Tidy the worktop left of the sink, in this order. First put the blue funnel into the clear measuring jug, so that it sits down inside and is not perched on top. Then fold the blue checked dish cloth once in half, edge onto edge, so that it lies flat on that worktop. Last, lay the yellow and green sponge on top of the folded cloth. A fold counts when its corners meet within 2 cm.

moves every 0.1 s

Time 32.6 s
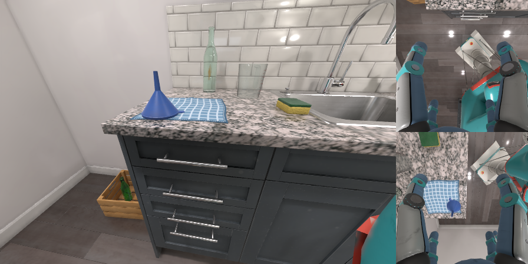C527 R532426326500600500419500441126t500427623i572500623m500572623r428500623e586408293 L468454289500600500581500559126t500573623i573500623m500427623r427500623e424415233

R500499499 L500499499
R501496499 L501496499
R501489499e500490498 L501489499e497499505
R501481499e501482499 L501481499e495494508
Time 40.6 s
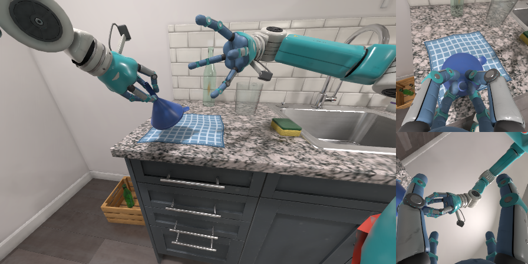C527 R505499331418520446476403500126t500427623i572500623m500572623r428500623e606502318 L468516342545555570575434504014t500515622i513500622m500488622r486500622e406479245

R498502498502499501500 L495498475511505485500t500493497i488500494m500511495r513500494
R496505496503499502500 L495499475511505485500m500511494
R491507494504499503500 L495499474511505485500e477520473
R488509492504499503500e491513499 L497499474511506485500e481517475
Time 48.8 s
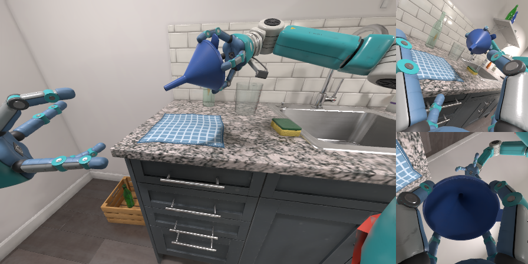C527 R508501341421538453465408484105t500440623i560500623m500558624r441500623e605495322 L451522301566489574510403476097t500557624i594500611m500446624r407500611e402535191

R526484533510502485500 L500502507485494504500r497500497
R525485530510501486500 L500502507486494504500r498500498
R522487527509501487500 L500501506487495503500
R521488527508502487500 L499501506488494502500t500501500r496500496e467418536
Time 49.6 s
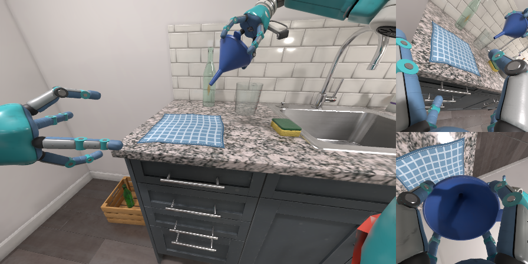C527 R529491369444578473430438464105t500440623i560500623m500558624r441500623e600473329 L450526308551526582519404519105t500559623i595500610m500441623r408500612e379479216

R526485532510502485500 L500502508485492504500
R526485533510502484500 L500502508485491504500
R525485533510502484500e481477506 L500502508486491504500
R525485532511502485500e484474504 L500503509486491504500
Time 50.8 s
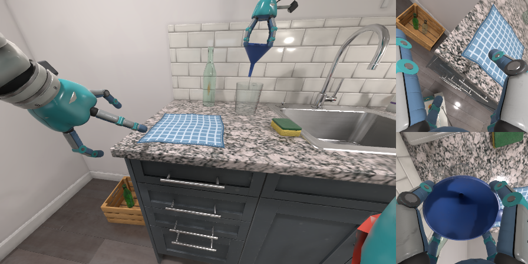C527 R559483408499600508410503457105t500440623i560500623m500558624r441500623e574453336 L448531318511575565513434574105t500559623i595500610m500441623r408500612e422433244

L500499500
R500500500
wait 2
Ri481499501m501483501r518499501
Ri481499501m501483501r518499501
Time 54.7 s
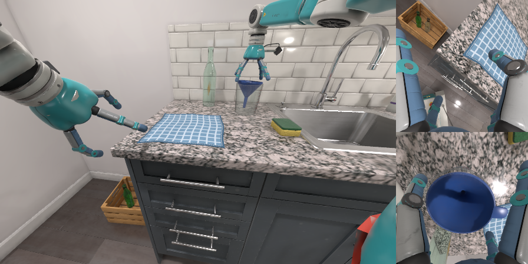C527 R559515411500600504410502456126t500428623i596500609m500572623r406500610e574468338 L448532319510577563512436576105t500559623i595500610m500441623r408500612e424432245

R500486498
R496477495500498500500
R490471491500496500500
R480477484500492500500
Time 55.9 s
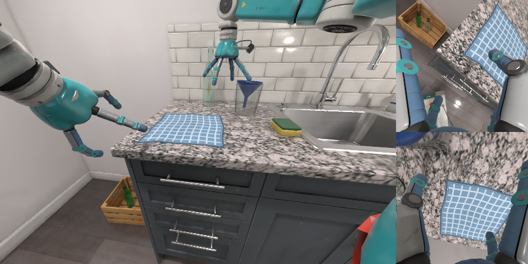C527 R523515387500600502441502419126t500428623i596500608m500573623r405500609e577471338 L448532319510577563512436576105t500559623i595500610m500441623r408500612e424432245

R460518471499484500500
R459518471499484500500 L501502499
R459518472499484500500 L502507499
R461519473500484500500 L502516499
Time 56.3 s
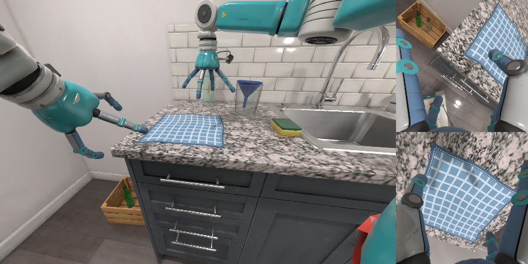C527 R505524374500600500462501407126t500428623i596500608m500573623r405500609e568476339 L449533319510577563512436576105t500559623i595500610m500441623r408500612e424434245

R464522475500485500500 L502525499
R470527479499488501500 L503530499
R477532484499491501500 L503531499
R486535490500494500500 L503524499
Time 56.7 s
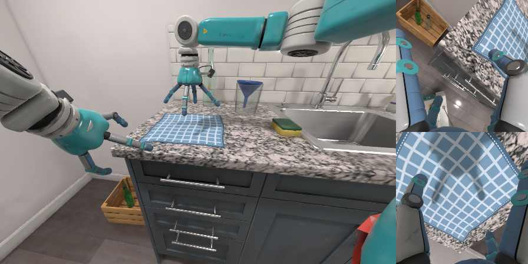C527 R492536365500600500480500402126t500428623i596500608m500573623r405500609e560483339 L450546319510577563512436576105t500559623i595500610m500441623r408500612e422445249

R493535494 L502516499
R498528497500499500500 L501508499
R500519499
R501509500
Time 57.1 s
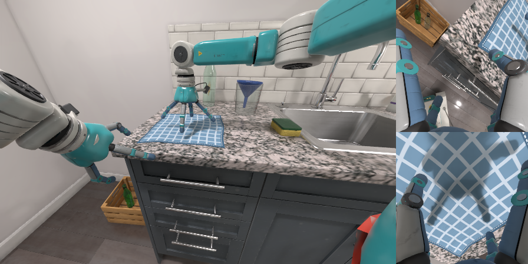C527 R490548364500600499483500401126t500428623i596500608m500573623r405500609e557489337 L450550318510577564512436576105t500559623i595500610m500441623r408500612e421450250

R501503499
hold
hold
R501499499
R501501500
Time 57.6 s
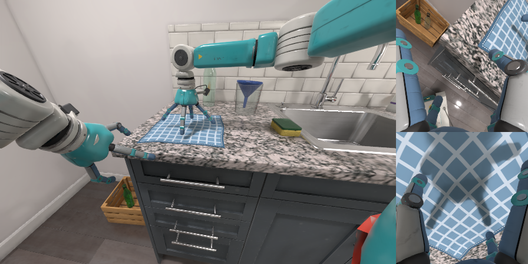C527 R490550364500600500483500401126t500428623i597500608m500573623r405500609e557490337 L450550318510577564512436576105t500559623i595500610m500441623r408500612e421450250

R501504500501501500500
R500506500
R500506500
R501504500
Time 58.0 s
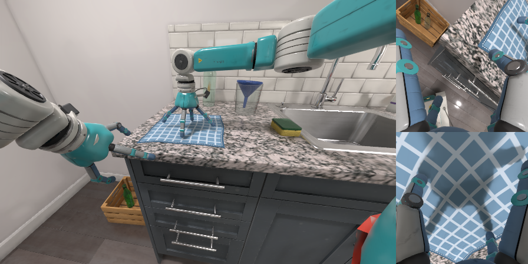C527 R490552364500600500482500402126t500428623i596500608m500573623r405500609e557491337 L450550318510577564512436576105t500559623i595500610m500441623r408500612e421450250

R501502499
R501501499
R500501498
R500501495
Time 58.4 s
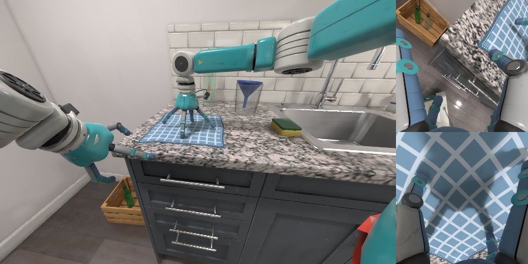C527 R490553364500600500482500402126t500428623i597500608m500573623r405500609e557491337 L450550318510577564512436576105t500559623i595500610m500441623r408500612e421450250

R499501490
R498501484501501500500
R498501479501502500500
R498501475500502500500m500499501
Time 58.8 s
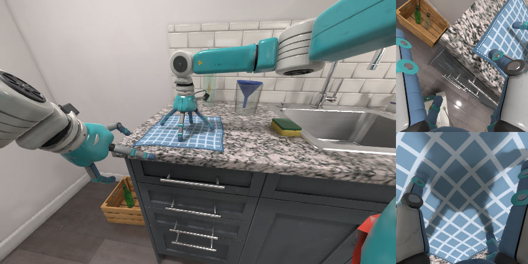C527 R489553358500600500481500402126t500427623i597500608m500574623r405500609e558492337 L450550318510577564512436576105t500559623i595500610m500441623r408500612e421450250

R497501474500502500500m500498501
R497501475
R497501478501501499500t500500501
R498501483501502499500
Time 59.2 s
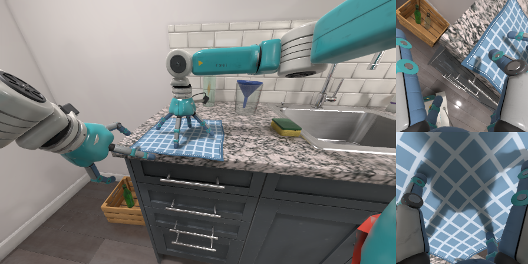C527 R487553349500600500478500402126t500427623i597500608m500573623r405500609e559493337 L450550318510577564512436576105t500559623i595500610m500441623r408500612e421450250

R499502488
Rt500501500
hold
hold
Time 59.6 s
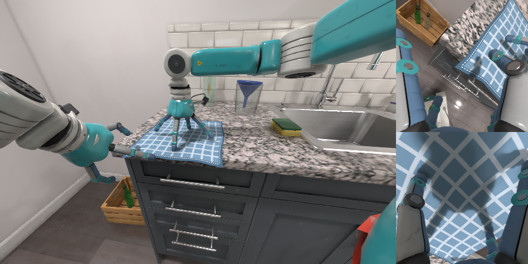C527 R487553346500600500477500403126t500427623i596500608m500573623r405500609e559494336 L450550318510577564512436576105t500559623i595500610m500441623r408500612e421450250

Rt500501500m500498500
R501500498t500506500m500494500r499500499
R501496498t500513500m500487500
R502490498t500513500m500487500
R505484494504500499500t500503501i499500501m500494502
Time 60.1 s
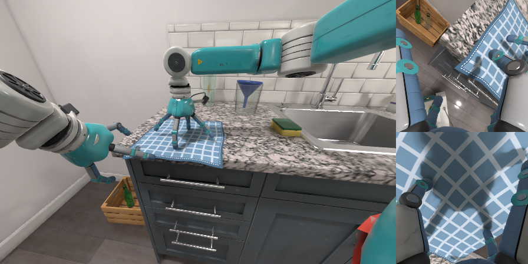C527 R487552346500600500477500403110t500438623i596500608m500562623r404500608e559493337 L450550318510577563512436576105t500559623i595500610m500441623r408500612e421450250

R507481491506500499500t500506501i496500504m500489502r501500502
R505487493t500498500i500500501m500498500r499500500 Le492505498
R502494497t500500499 Le484511496
Rm500502499 Le481514495
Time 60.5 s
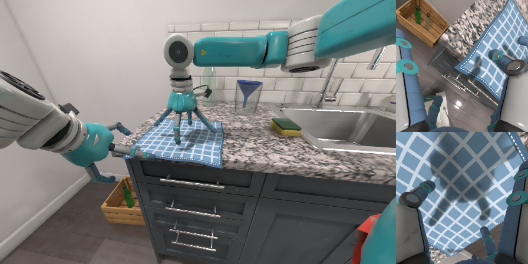C527 R489547343501600506477506403105t500439624i595500610m500557624r403500608e561490337 L450550319510577564512436576105t500559623i595500610m500441623r408500612e418451249

Rt500506500i499500500m500492500r502500502 Le479518494
Rt500501500i501500499m500500499r501500500 Le477520492
Ri503500497m500503500 L501499499e479522492
R501499499501500500500t500499500i502500498r499500499 Le480522491
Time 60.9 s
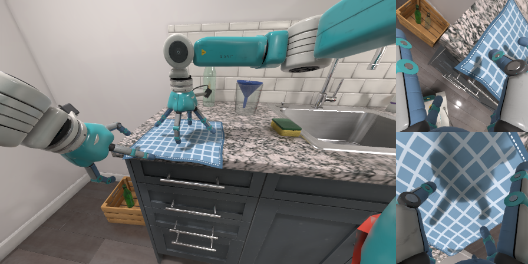C527 R489547344501600506477506403102t500441623i593500611m500556623r406500610e561490337 L450550319510577563512436576105t500559623i595500610m500441623r408500612e409459246

R505497493505500499500i503500497m500503500r498500498 Le485520493
R512493484510500497500r498500498 L501499501
R518492476514500496500r497500497 L501499502
R521495474516500496500 L503499504
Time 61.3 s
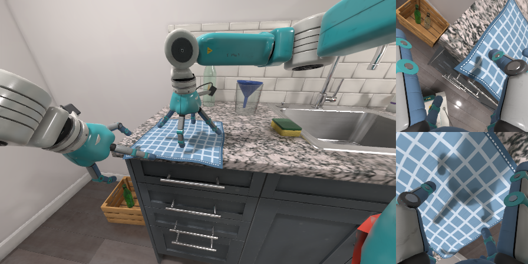C527 R493545338504598519478519404104t500441623i593500612m500559624r407500611e563489337 L450551319510577563512436576105t500559623i595500610m500441623r408500612e405464244

R521497474517500496500 L503500505
R520497474517500496500e493494501 L503500507
R519497473517500496500e486487503 L503501509500500501500
R520497473517500495500e477486502 L504501510
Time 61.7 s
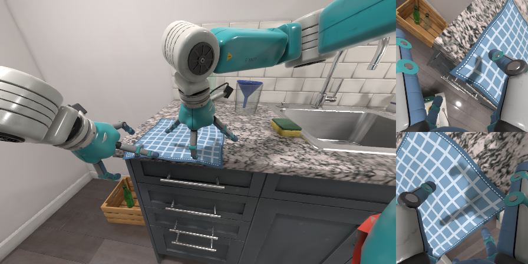C527 R502544328509590543480544413104t500441623i593500612m500559624r407500611e561487338 L451551322510577563512436576105t500559623i595500610m500441623r408500612e408464246

R519501475515500496500e474491500 L504501509
R517507478514500496500e473500498 L504500508
R513514484511501497500e475504497 L503500507
R509520491507501498500e481505497 L502500506
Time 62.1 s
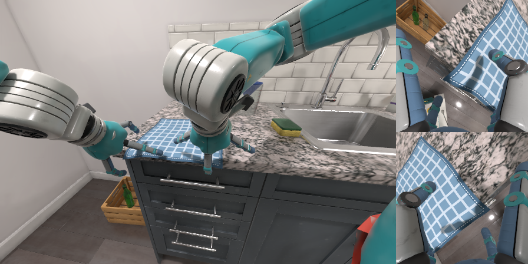C527 R509547319514578561483562424104t500441623i593500612m500559624r407500611e550485338 L453552326510577563513436576105t500559623i595500610m500441623r408500612e412465249

R505520497503500499500e489503498 L502500505500499500500
R502515499e492501498 L502499503
R501508500e494499498 L501499501
hold
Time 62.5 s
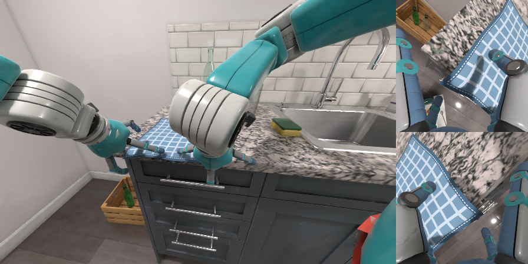C527 R510554318515576563483565425104t500441623i593500612m500559624r407500611e546486337 L453553328509577563512436576105t500559623i595500610m500441623r408500612e414465249

hold
hold
Rr497500497 L502499500t500498500i502500498m500501500
R501498505t500505500m500496500 L504500504500501499500t500494500m500505500
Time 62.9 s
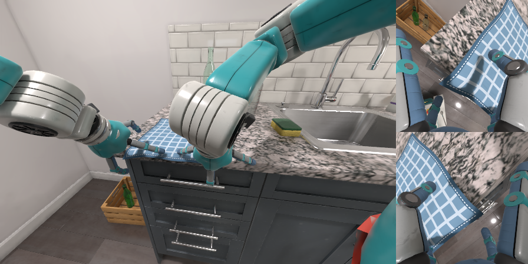C527 R510554319515577563483564425104t500441623i593500612m500559624r407500611e546486337 L453553328509577563512436576105t500559623i595500610m500441623r408500612e414466249

R501498511500500501500 L507501509
R502499514m500496500 L506501512m500505500
R503499513m500496500 L504500512i502500498m500505500
R502496508t500501500m500496500 L502495508501500500500t500499500m500505500
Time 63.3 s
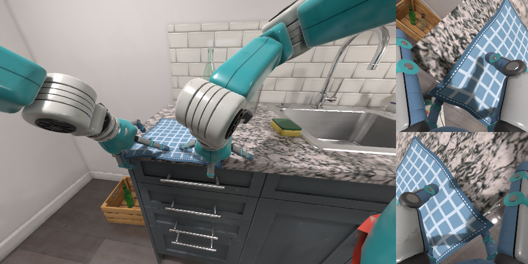C527 R511554324514577563483564425095t500446623i593500612m500555623r407500611e550483338 L455554333510577563512436576094t500554623i594500610m500447623r408500612e419467252

R500492503t500502500m500496500 L501491503t500498500m500505500
R500490499t500503500m500496500 L500490500t500497500m500505500
R501489499t500503500m500496500 L501490499t500496500m500505500
R501489499t500503500m500496500 L501489499t500496500m500505500
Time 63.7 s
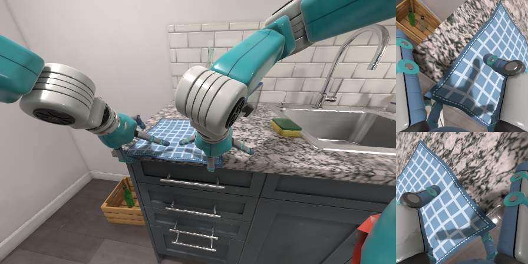C527 R511550325514577563483564425087t500449623i593500612m500549623r407500611e551481338 L456550334511576564512436575083t500550623i594500611m500453623r408500612e419464252

R500489498t500503500m500496500 L500488498m500505500
R500490498t500503500m500495500 L500489498t500497500m500505500
R500491498m500495500 L500491498t500497500m500505500
R500495497t500502500m500495500 L500495498t500495500m500505500
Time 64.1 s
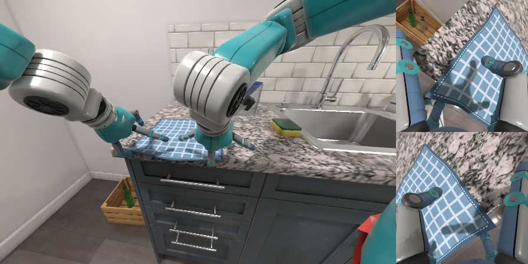C527 R511547324514577563483564425079t500452623i593500611m500544623r407500611e551479339 L455546333510576564512435575074t500546623i594500611m500459623r408500612e419460251

R500499497t500503500m500495500 L500498497t500495500m500505500
R500500497t500503500m500495500 L500500497t500495500m500505500
R500500497t500504500m500495500 L501501497t500495500m500505500
R500501497t500505500m500495500 L501501497t500495500m500505500
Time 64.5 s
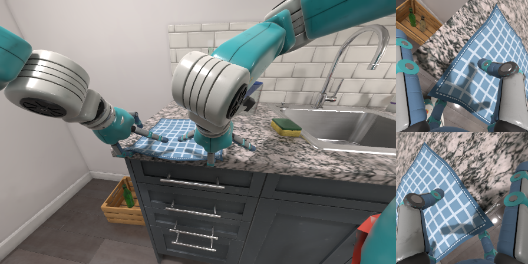C527 R510547323514577563483564425069t500456623i593500611m500539623r407500611e550479338 L456547332510576564512436576062t500540623i594500611m500465623r408500612e418461251

R500501497t500505500m500495500 L500500497t500495500m500505500
R500501497t500505500m500494500 L500500497t500495500m500505500
Rt500505500m500494500 L500500497t500496500m500505500
R500500498t500505500m500494500 L500500497t500496500m500505500
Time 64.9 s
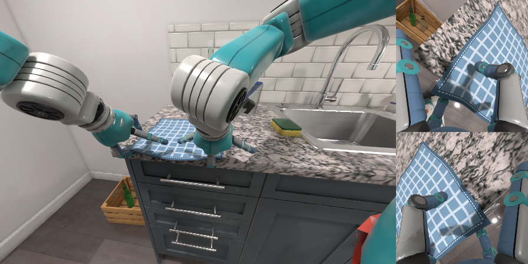C527 R510548322514577563483564425056t500463623i593500611m500532623r407500611e549480338 L455548331510576564512435575051t500534623i594500610m500470623r408500612e417461251

R500500497t500506500m500494500 L500500498t500496500m500505500
R500501497t500506500m500494500 L500501497t500496500m500505500
R500501497t500506500m500494500 L500501497t500496500m500505500
R500501497t500506500m500494500 L500501497t500496500m500505500
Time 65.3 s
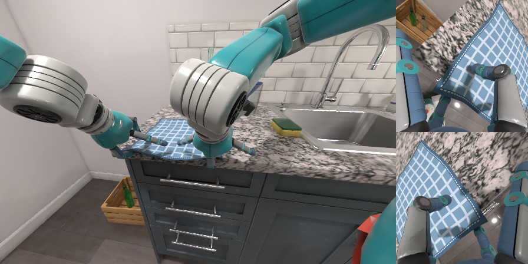C527 R510549321514577563483564425042t500470623i593500611m500525624r407500611e549481338 L455548330510576564512435575040t500529623i594500610m500476623r408500612e416462250

R500500497t500506500m500494500 L500500497t500496500m500505500
R500500497t500506500m500494500 L500500497t500496500m500505500
R500500497t500506500m500494500 L500500497t500496500m500505500
R500501497t500506500m500494500 L501501497t500496500m500505500
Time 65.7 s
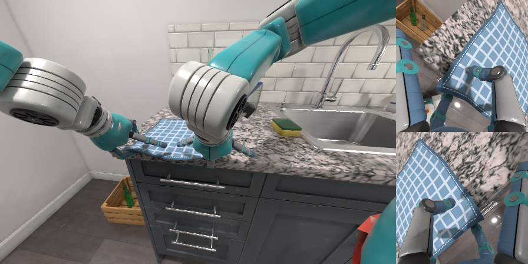C527 R510550320514577563483564425028t500478623i593500611m500519624r407500611e548482338 L455549329510576564512435575029t500524623i594500610m500481623r408500612e415463250

Rt500506500m500494500 L500501497t500496501m500506500
R500500498t500506500m500494500 L500500497t500496501m500506500
R499500497t500506499m500493499 L500500497t500495500m500506500
R500501497t500506499m500493499 Lt500494500m500506500
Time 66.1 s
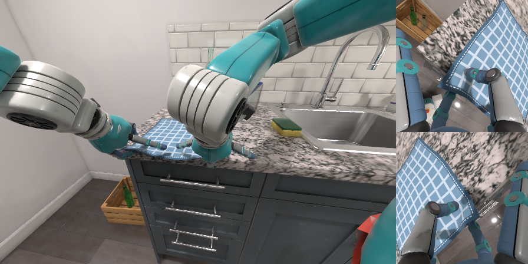C527 R510550320514577563483564425013t500485623i593500611m500512624r407500611e547483337 L455550328510576564512435575017t500518623i595500610m500488624r407500612e414463250

R500501497t500505500m500494499 L500500498t500494500m500506500
R500501497t500504500m500495500 L500500497t500494500m500506500
R500500497t500504500m500495500 L500501497t500494499m500507499
R500500498t500505500m500495500 L500500498t500494499m500508501
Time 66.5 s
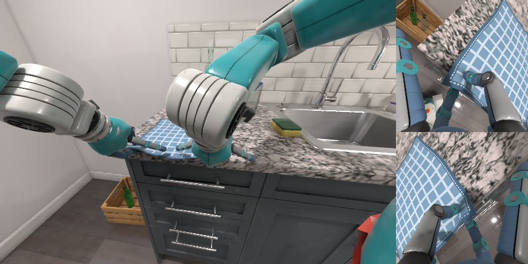C527 R509551319514577563483564425002t500491623i593500611m500506624r407500611e546484337 L455551328510576564512435575003t500511623i595500610m500495624r407500612e414464249

R500499498t500505500m500493502 L501499498t500495500m500507501
R500494498t500505500m500493501 L501493498t500496500m500506500
R500489498t500506499 L501488499t500494499
R501486499t500507499e500489502 L500486500t500493499
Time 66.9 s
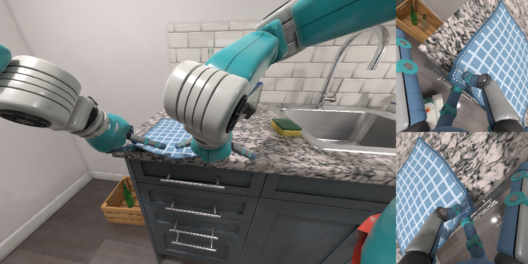C527 R509549318514577563483564425000t500492625i594500611m500505627r407500611e546484337 L455548327510576564512435575000t500509625i595500610m500496627r407500612e413462249

R501487499t500508496m500487494 L501487499t500496498
R501491500t500519488i500500499m500469481r499500499 L501491499t500486491i500500499m500524487r498500498
Rt500527479i498500502m500456464r502500501 Lt500477483i498500502m500539472r501500500
Rt500531475i496500503m500454458r504500503 Lt500470476i495500504m500546458r503500502
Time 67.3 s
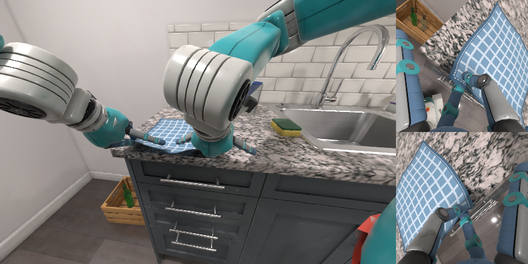C527 R509546318514577563483564425000t500493625i591500613m500504627r410500614e546481338 L455546327510576564512435575000t500509625i592500612m500497627r410500614e413459249

R500499499i495500503m500454458r504500503 Li495500504r504500503
Ri495500503r503500502 Li495500504r503500502
R500498499i494500504 L500497499i495500503
R501492500i494500503e498489501 L500492500
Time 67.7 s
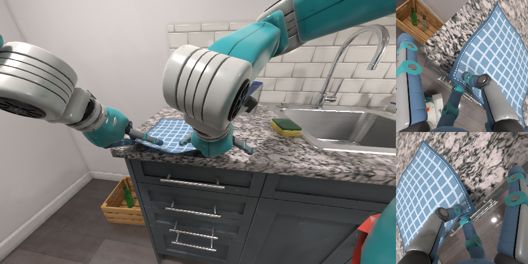C527 R509546318514577562483564425000t500493625i585500617m500504627r417500619e546481338 L455545327510576564512435575000t500509625i586500617m500498626r417500619e413459249

R501484501i494500503r499500499e497477502 L501484502i497500502r499500499
R501470503i494500503e498464501 L501470503i495500503
R501458504i495500503 L501458504i494500503
R502450505i495500502e506442497 L502450505i497500502e510460493
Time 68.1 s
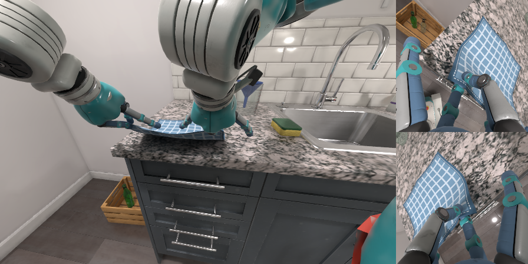C527 R510532320514577563483564425000t500493625i578500621m500504627r419500620e546467338 L455531329510576564512435575000t500509625i580500620m500498626r419500620e416449247

R502447506e508433492 L502447506i497500501e511461491
R501446506e514438488 L501446506i497500501e509464490
R502447505e521454489 L502447506i498500501
R503449505e523460487 L502449506i497500501
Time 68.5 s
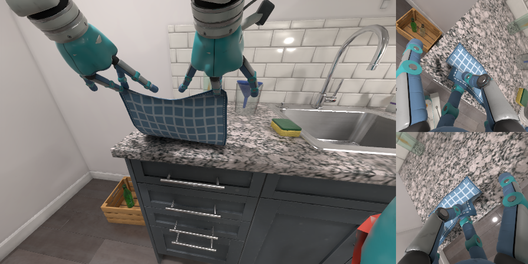C527 R510510323514577563483564425000t500493625i575500622m500503627r419500620e552442334 L455509332510576564512435575000t500509625i578500621m500498626r419500620e419434243

R502453505e522462485 L502452506
R501458505e519470486 L501458504
R501462504 L501462504
R502468504 L501467504
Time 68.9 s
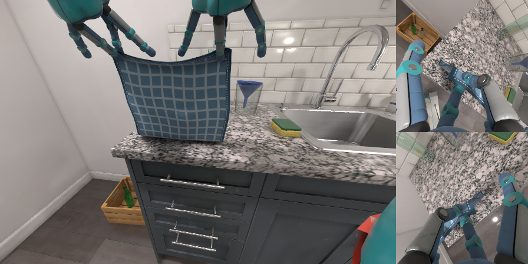C527 R510494325514577563483564425000t500493625i575500622m500503627r419500620e561429329 L456494334510577564512436576000t500509625i575500622m500498626r419500620e418429240

R501473503 L501472503
R500479502e508490493 L501479502
R500485501e505490493 L501486501
R501492500e503494496 L501493500
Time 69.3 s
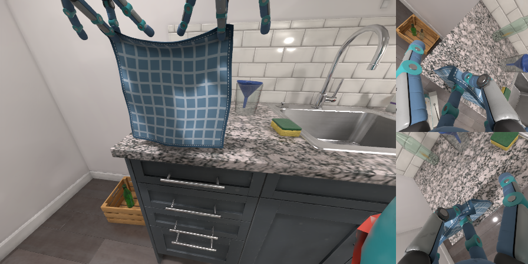C527 R511485327514576563483564425000t500493625i575500622m500503627r419500620e565425326 L456485335510577563512436576000t500509625i575500622m500498626r419500620e417428239

hold
hold
hold
hold
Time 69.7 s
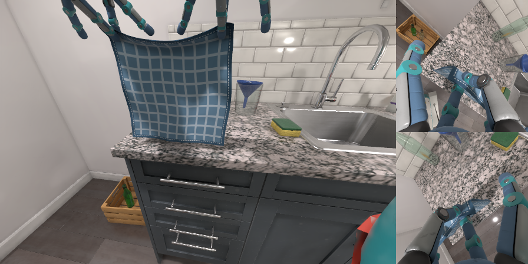C527 R511485327514576563483564425000t500493625i575500622m500503627r419500620e565424325 L456485335510577563512436576000t500509625i575500622m500498626r419500620e418427238

R502502504 L501501504
R502506511 L502506511
R504512521 L504513521
R505518528 L505519528
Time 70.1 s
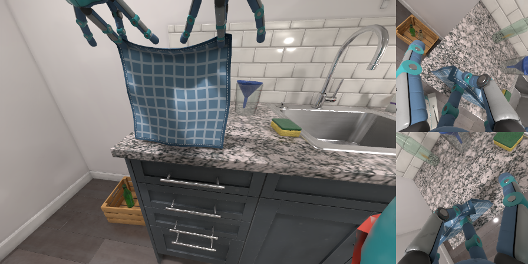C527 R512489333515577563483564425000t500493625i575500622m500503627r419500620e568427327 L457489342510577563512436576000t500509625i575500622m500498626r419500620e420432242

R506524531500501500500 L505524531502500499500e518530522
R505528531 L505527531504500499500
R505530529500500500500 L505531529506501498500
R505533527e505517508 L504534526508501498500
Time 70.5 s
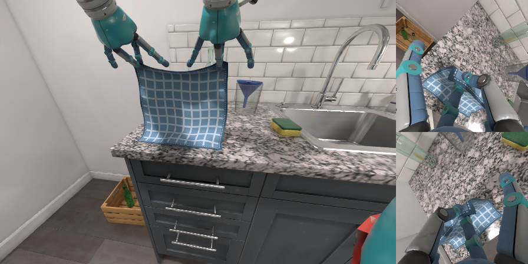C527 R514502346515577562483564425000t500493625i575500622m500503627r419500620e572435331 L459502355513573568511431572000t500509625i575500622m500498626r419500620e427446251

R504536524e501517508 L503536522511501497500
R503536519e497519508 L503537518513501497500
R502537510e494520508 L502538510509500498500
R501537502e490520508 L501538502
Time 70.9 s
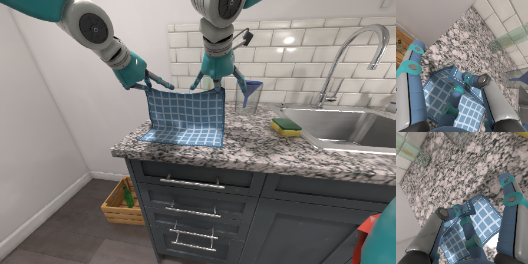C527 R515518353515577562483564425000t500493625i575500622m500503627r419500620e571443334 L460518362516562577509422562000t500509624i575500622m500497626r419500620e430460255

R499535493e486519508 L500535493497500501500e500523502
R499531487 L499530488491500502500e497519500
R498522487 L498521488491500502500
R499513490 L500513491493500502500
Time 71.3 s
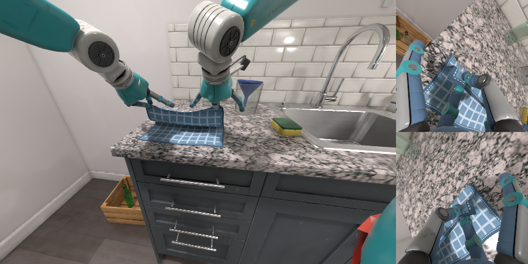C527 R514530349515577562483564425000t500493625i575500622m500503627r419500620e565450337 L459530358514570570511429569000t500509624i575500622m500497626r419500620e430467255

R500505494 L500505495
hold
hold
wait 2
R501503497 L500502497499500500500
